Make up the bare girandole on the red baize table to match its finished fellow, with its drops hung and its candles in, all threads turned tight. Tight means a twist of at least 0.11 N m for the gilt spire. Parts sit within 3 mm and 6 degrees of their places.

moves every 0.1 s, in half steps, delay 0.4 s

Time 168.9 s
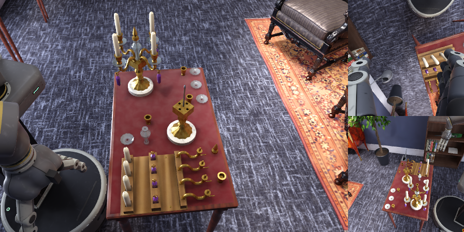C551 R433654311500600500526500597152t500408676i530590678m500590678r470590678e375545380

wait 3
Re503490497
R500502500e506484494
Re508482494
Re508480494
Re509476492
Re511472491
Re512470489
Re515470488
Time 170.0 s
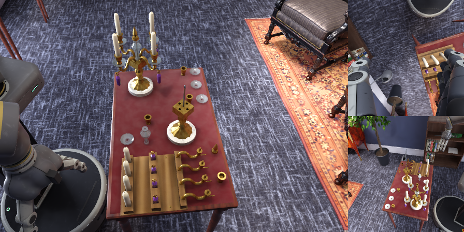C551 R433654311500600500526500597152t500408676i530590678m500590678r470590678e376542379

Re515470488
Re515470488
Re515470488
Re515470488
Re515470486
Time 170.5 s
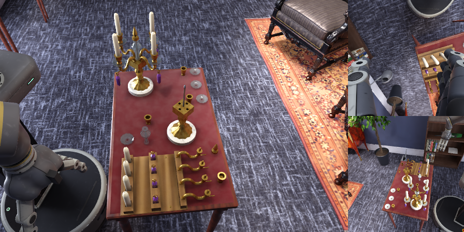C551 R433654311500600500526500597152t500408676i530590678m500590678r470590678e380534376

Re515470486
Re515470486
Re516472484
Re516472484
Re515474486
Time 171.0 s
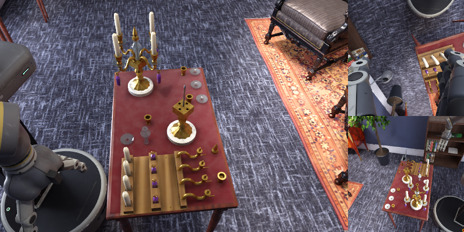C551 R433654311500600500526500597152t500408676i530590678m500590678r470590678e384526373

R500498500e512478489
R500498500e510484491
Re506488494
R500498500e504490495
Re501492496
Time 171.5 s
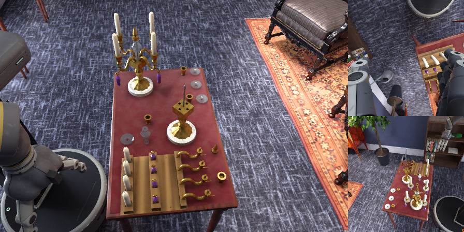C551 R433654311500600500526500597152t500408676i530590678m500590678r470590678e389518368

hold
hold
hold
B503500505
B510500518
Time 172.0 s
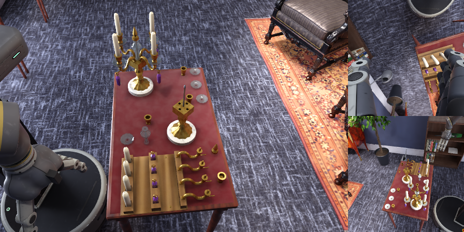C551 R433654311500600500526500597152t500408676i530590678m500590678r470590678e391515366

B519501534
R508500503 B526501548
B532502557
B536502565
R501500503 B538502567
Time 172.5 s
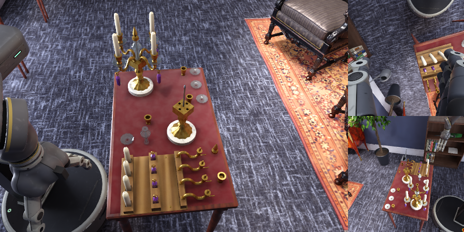C551 R438654313501600500522500598152t500408676i530590678m500590678r470590678e393515367

B537502567
B535502563
B530502554
R496498499 B523501542
B515501527
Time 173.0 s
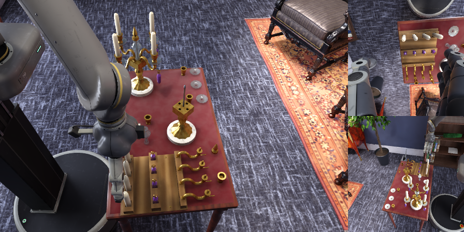C551 R477654338500600500499500600152t500408676i530590678m500590678r470590678e418515379

R495498496 B507500512
R496498494
hold
R500500500
hold
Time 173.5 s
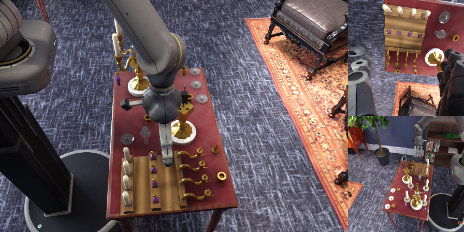C551 R498654360500600500482500598152t500408676i530590678m500590678r470590678e436515392

hold
hold
R500502500t500503500i500497500m500497500r500497500
R502504501t500511500i500489500m500489500r500489500
R504508501t500512500i500488500m500488500r500488500
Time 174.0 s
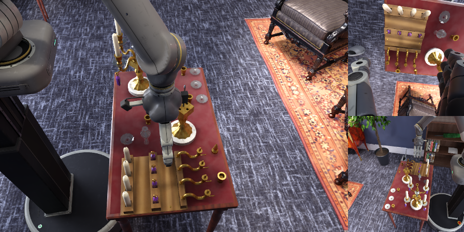C551 R498654360500600500482500598152t500408676i530590678m500590678r470590678e436515392

R506512502t500510499i500489499m500489499r500489499
R507516504t500508499i500490499m500490499r500490499
R509520505t500507500i500489500m500489500r500489500
R511526504t500506500i500488500m500488500r500488500
R514530503500502500500t500507500i500488500m500488500r500488500
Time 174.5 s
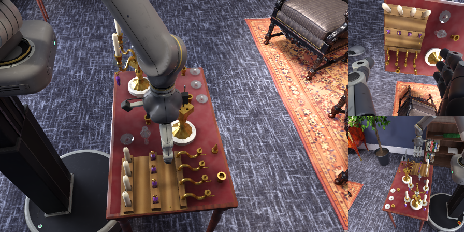C551 R498656360500600500482500598137t500418677i530579679m500579679r470579679e437516392

R516534503t500507500i500488500m500488500r500488500
R518536504t500508499i500488500m500488500r500488500
R518540502t500509499i500488500m500488500r500488500
R521542501501502498500t500510499i500488500m500488500r500488500
R521544501t500510500i500488500m500488500r500488500
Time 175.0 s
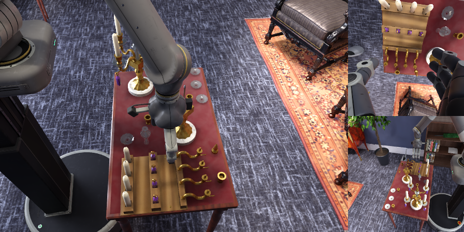C551 R502663361500600500483500599111t500428676i530562678m500562678r470562678e442520391

R521544501498502499500t500511500i500488500m500488500r500488500
R520544503t500511500i500488500m500488500r500488500
R522542503500502500500t500511500i500488500m500488500r500488500
R522542503501502498500t500512500i500488500m500488500r500488500
R520544503t500512500i500488500m500488500r500488500
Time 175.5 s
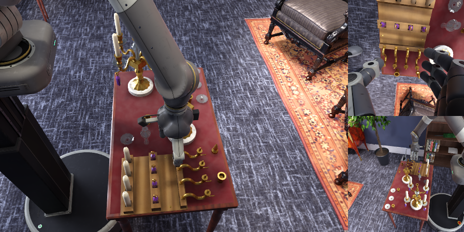C551 R507674361500600500485500599081t500440676i530544678m500544678r470544678e451527389

R520544505501502498500t500512500i500489500m500489500r500489500
R519544506t500512500i500495500m500495500r500495500e528536505
R519542506500502500500t500512500i500496500m500496500r500496500e527536507
R517538506t500512500
R514536507t500512500
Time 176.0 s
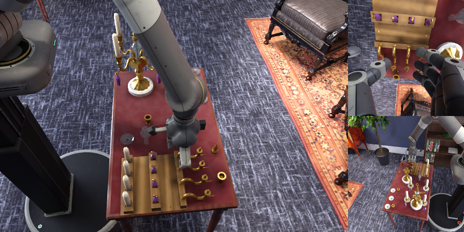C551 R513687363500600500486500599048t500456676i530527678m500527678r470527678e459537388

R514532507t500505499i500496499m500496499r500496499
R512528508499502497500t500502500i500499500m500499500r500499500
R510524508t500504499i500498499m500498499r500498499
R509520505t500511497i500496499m500496499r500496499
R508520503t500501500i500501500m500501500r500501500
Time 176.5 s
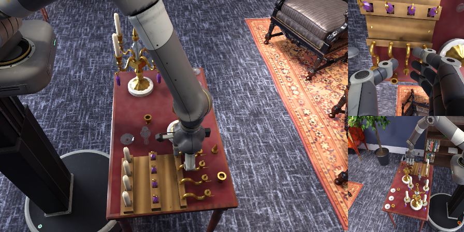C551 R518698364499600501488499599026t500472676i530522678m500522678r470522678e466547388

R507518504500500500500t500505499i500498500m500498500r500498500
R504514506t500497502i500503501m500503501r500503501
R503512503
R506510502
R504508501i500502500m500502500r500502500
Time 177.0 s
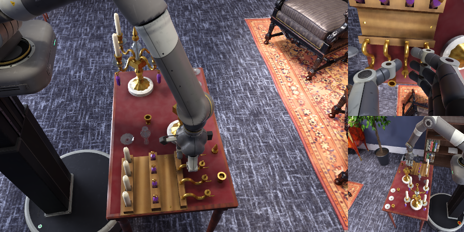C551 R521704366500600500488500599017t500478674i530519677m500519677r470519677e469553388

R501506503
hold
hold
hold
R501514496
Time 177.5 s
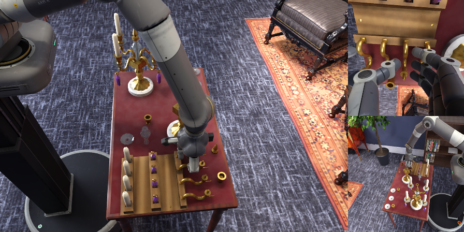C551 R522707367500600500488500599021t500477676i530521678m500521678r470521678e471556389

R502530494500502500500
R501530496
R501522498t500504500i500496500m500496500r500496500
R498518499t500505500
R500518500i500495500m500495500r500495500
R502516501t500504499i500498500m500498500r500498500
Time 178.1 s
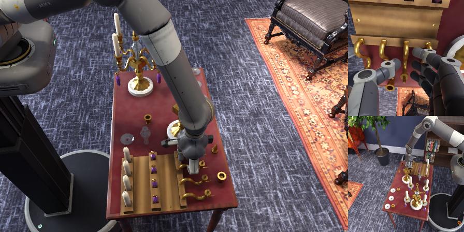C551 R522711366500600500489500599022t500476676i530522678m500522678r470522678e472559388

R502512501t500501500i500498500m500498500r500498500
R500506500
hold
hold
Rt500505500i500496500m500495500r500495500
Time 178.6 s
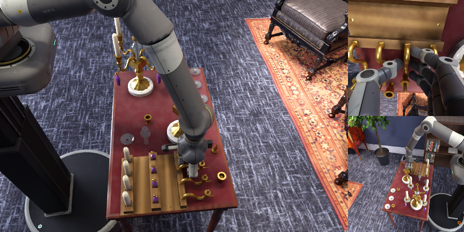C551 R522716366500600500489500599013t500481676i530517678m500517678r470517678e473564387

hold
Rt500505500i500496500m500499500
Rt500499500i500501500m500501500r500495500
Rt500499499r500498500
Rt500508497i500496499m500494498r500497499
Rt500515494i500492497m500491497r500496497
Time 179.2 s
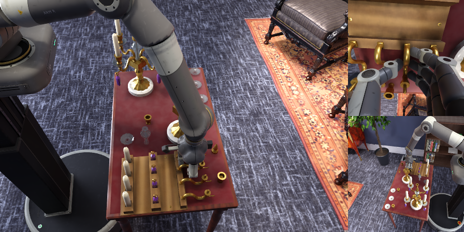C551 R522717366500600500489500599009t500483676i530515678m500515679r470513678e474564387

Rr500496498
hold
Rr500495498
Rm500491497
Rt500513495
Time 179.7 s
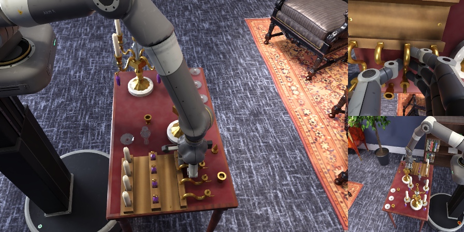C551 R522717366500600500489500599007t500484676i530514678m500515678r470511678e474564387

Ri500493498r500494498
R500492500t500514494
R500480500i500492497m500490496
R500466500
R500452500t500515494i500491497
R500434500500502500500t500516493m500489496r500494497e482452515
R500412500500506500500r500493497e474438521
R504392506500526500500i500491496e466426531
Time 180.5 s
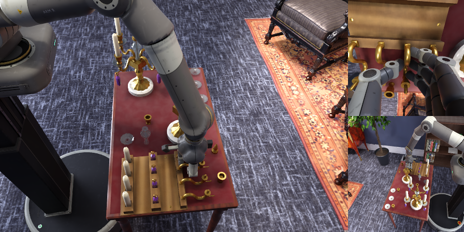C551 R522715366500600500489500599007t500485676i530514678m500515678r470511678e473563387

R509378516501558498500e464424549
R514382534503578497500e464430568
R515396554501584496500
R515422562501574498500
R511452561501554498500
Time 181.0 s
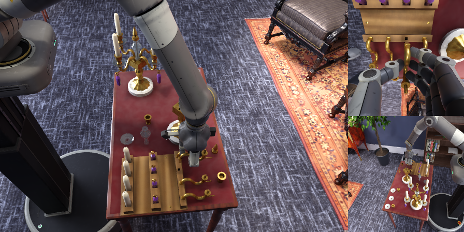C551 R522694366501600500498500600006t500485676i530514678m500515678r470510677e466547391

R508480551500536500500
R502500537500522500500
R501506522500510500500
R499502508
hold
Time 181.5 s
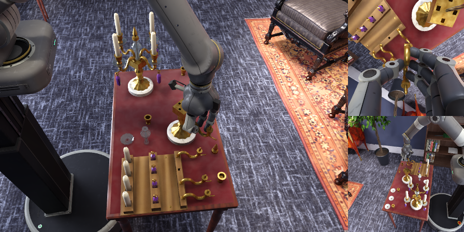C551 R526670380505600499561497579006t500485676i530513678m500515678r470510677e457533410

hold
hold
R507496511500490500500
R516492522500478500500
R523492537500458500500
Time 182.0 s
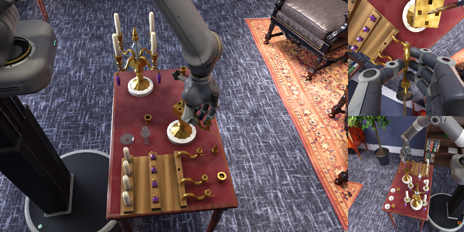C551 R526670385505600499569498572006t500485676i530513678m500515678r470510677e457533415

R529494552500436500500
R532494562500420500500
R527496564502412501500e507508492
R518496565502408501500
R507496566500410500500
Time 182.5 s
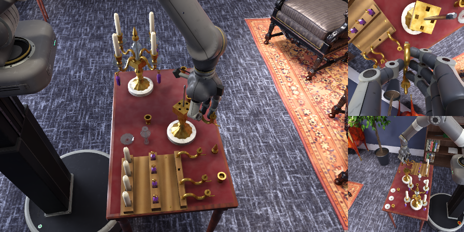C551 R530669392505600500549498587006t500485676i530513678m500515678r470510677e457533415

R495498559500422500500
R484502552502432501500
R479506543502444501500
R478506535502458501500
R478508528500470500500
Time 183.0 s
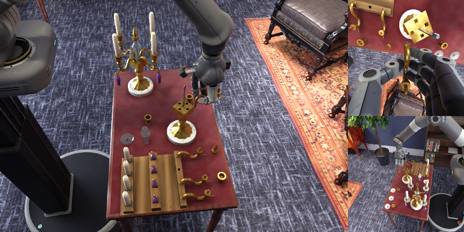C551 R534668410502600503468498595006t500485676i530513678m500515678r470510677e458534413

R483506519500480500500
R492502512502490501500
hold
R501500498500500500500
hold
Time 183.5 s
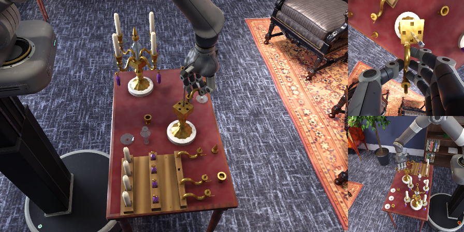C551 R529670420500600504431497572006t500485676i530513678m500515678r470510677e457533412

R497500501
R492506506
R485514507501498498500
R487514506
R496510501
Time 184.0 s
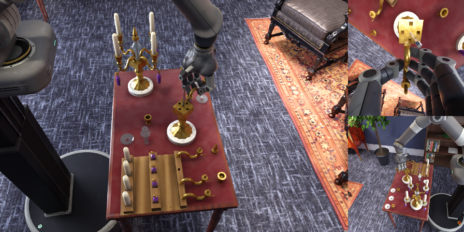C551 R528670421500600505429497570006t500485676i530513678m500515678r470510677e457532412

R500510500
R500512500
R500514500
R500516500e509510510
R500518500m500488495e509510511
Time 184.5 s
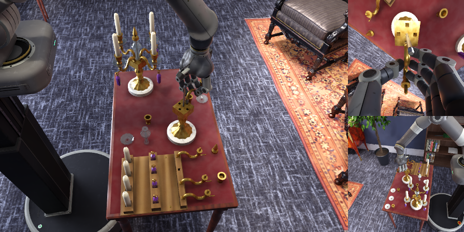C551 R526673422500600505428497569006t500485676i530513678m500515678r470510677e457533412

R500518500e508510503
R501514498e507510498
R501510498e504506499
R498506499e502504501
Re502502501
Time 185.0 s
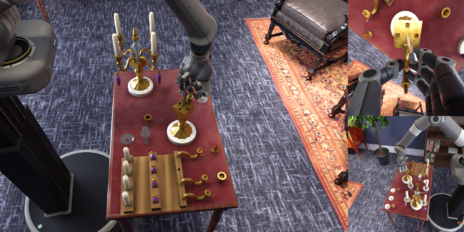C551 R526678422500600505428497569006t500485676i530513678m500515678r470510677e459535413

hold
hold
Rt500512495i500493498m500491497r500495498
Rt500504498i500498499m500497499r500498499
Rt500499500i500501500m500501500r500501500
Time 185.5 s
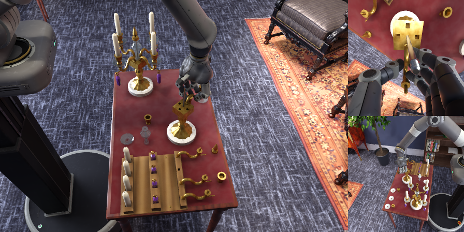C551 R526680422500600505428497570006t500485676i530513677m500515678r470510677e460536413

Rt500498500i500502500m500502500r500502500
Rt500497500i500503500m500503500r500504500
R500500500t500496500i500504500m500504500r500504500
Rt500492500i500509500m500507500r500510500
Rm500504500
Rt500495500
Rt500498500i500501501
R500498500
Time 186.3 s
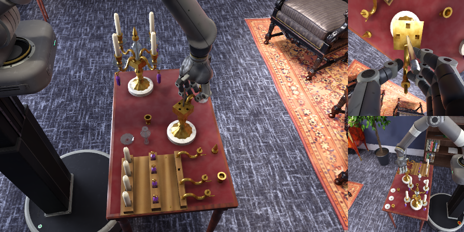C551 R526680422500600505428497570013t500482676i530516678m500518678r470514678e460536413

R500484500
R500468500t500501500i500499500m500499500
R501448498500502500500i500499500r500499501
R506434496499504502500
R520440486497508501500
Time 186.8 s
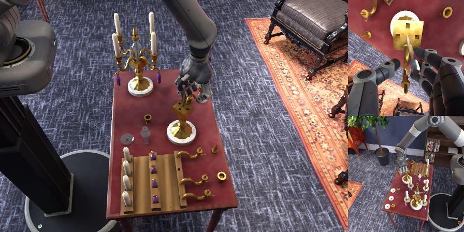C551 R526679422500600505428497570024t500475676i530523678m500522678r470522678e460536413

R537458472498512499500r500499500
R554492449499520502500
R562524424499526502500
R548552404497532501500
R523566396498536499500
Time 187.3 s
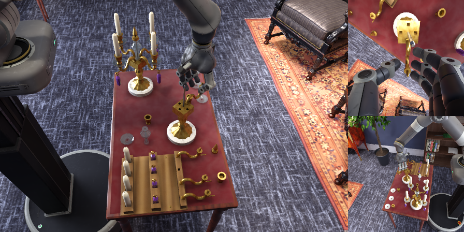C551 R527667421501600505430497571022t500476676i530522679m500521678r470522679e455530413

R488572399498538499500
R458574405496538499500e514524471
R434580422496536499500e508514477
R422584444498534499500e507514479
R431592466498530499500
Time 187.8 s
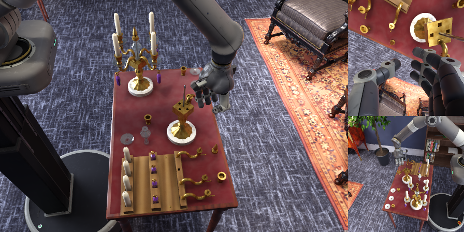C551 R540673399500600503452498588022t500476676i530522679m500521678r470522679e464541405

R449598487498524499500
R473588499
R489568502500504500500
R497546501
R498528499
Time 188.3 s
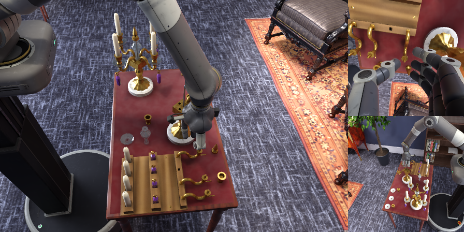C551 R524696380500600501484499599022t500476676i530522679m500521678r470521679e468548398

R500514500
R500504500
hold
hold
R500508500t500505500i500495500m500495500r500495500
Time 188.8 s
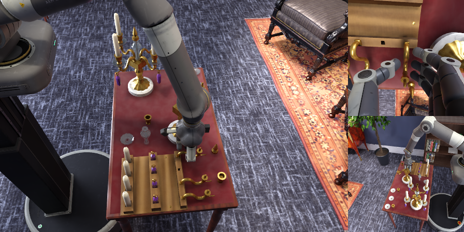C551 R521713380500600500490500599022t500476676i530522679m500521678r470521679e473559396

R500516500t500503499i500497499m500498499r500498499
R500516500t500508497i500495498m500495498r500495498
R500508500498500499500t500502499i500498499m500498499r500498499
R500504500t500507498i500496499m500496499r500496499
Rt500511496i500494498m500494498r500494498
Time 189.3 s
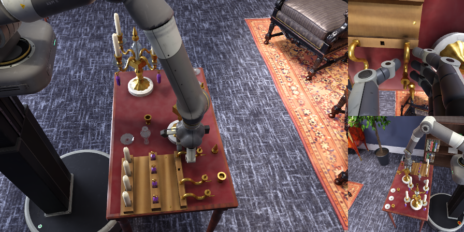C551 R521715380500600500490500599018t500478676i530520679m500519678r470520679e473560396

Rt500499502i500499501m500500501r500500501
Rt500500501i500501500m500499500r500501500
Rt500505498i500498500m500496499r500499500
Rt500513494i500494498m500492497r500494498
Ri500494498
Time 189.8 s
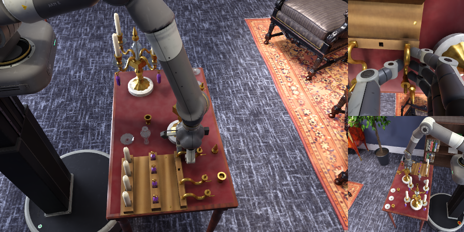C551 R521717380500600500490500599008t500485674i530515677m500516677r470514676e474562396

Rt500513495i500493498m500491497r500494498
Rt500512495
Rm500490497
hold
hold
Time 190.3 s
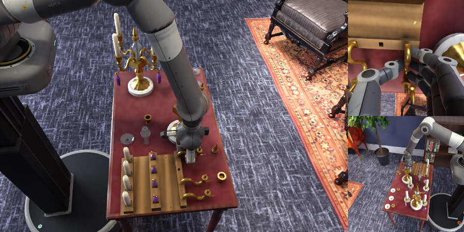C551 R521717380500600500490500599007t500485674i530514677m500516677r470513676e474562396

R500486500
R500470500
R500456500
R498446499500502500500
R502424494502512501500e476446515
R504402493502526501500
R511384506503550499500
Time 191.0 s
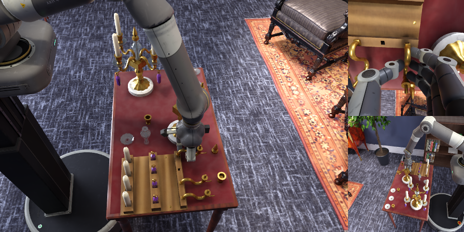C551 R521713380501600500490500599006t500486674i530514677m500516678r470512676e473559397

R515378524503572497500
R520386547501578496500
R519406563501572498500
R513440568501556498500
R505468561501540498500
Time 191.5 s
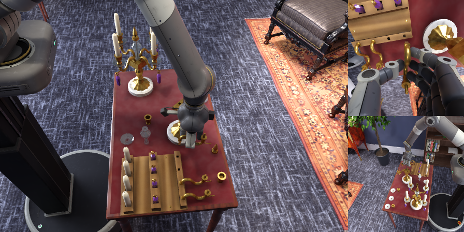C551 R522687380502600501519499598006t500486674i530514677m500515678r470512676e465543401

R500490544500524500500
R498502531500512500500e498504531
R497506516500506500500
hold
hold
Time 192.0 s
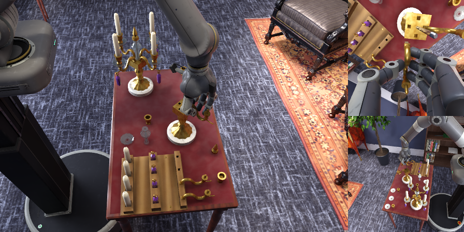C551 R525669396506600500567496574006t500486674i530514677m500515678r470512676e455531419

R504506506503500499500
R507514515505500498500
R506514513
R501510503
R500510500
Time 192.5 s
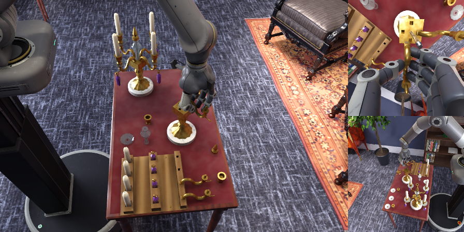C551 R525670399506600499570497572006t500486674i530514677m500515678r470512676e455532423

R500512500501500498500i500493497m500489496r500496499
R500514500
R498516499
R500518500
R500518500
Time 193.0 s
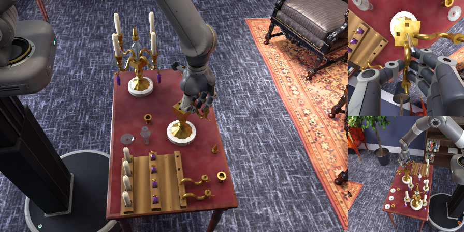C551 R526674401507600502570494572006t500486674i530514677m500515678r470512676e456533423

R500514500
R500510500
hold
hold
hold
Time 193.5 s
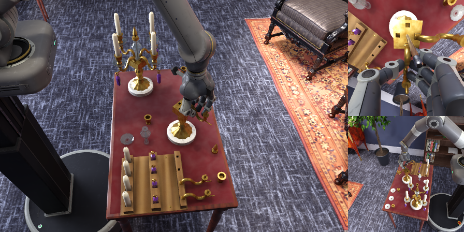C551 R526679401507600502570494572006t500486674i530514677m500515677r470513677e459536422

R500500500t500506498i500497499m500494498r500498499
Rt500499500i500499500m500499500r500499500
Rt500499500i500502500m500502500r500502500
Rt500498500i500503500m500503500r500503500
Rt500497500i500504500m500504500r500505500
Rt500494500i500505500m500505500r500507500
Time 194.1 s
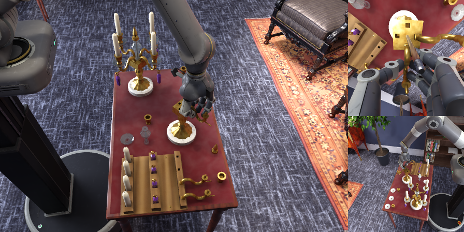C551 R526680401507600502570494571007t500485674i530514677m500515678r470513677e459537422

Rt500493501i500505501r500506501
Ri500504501
Ri500503501r500503501
hold
R500492500
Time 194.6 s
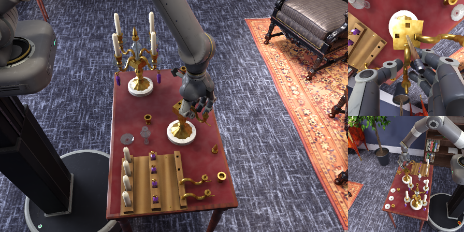C551 R526680401507600502570494571017t500480675i530519677m500520678r470519677e459537422

R500480500
R498462499r500499500
R498444499500498500500
R498436489499492502500
R496440469499486502500
R493462445499480502500m500499500
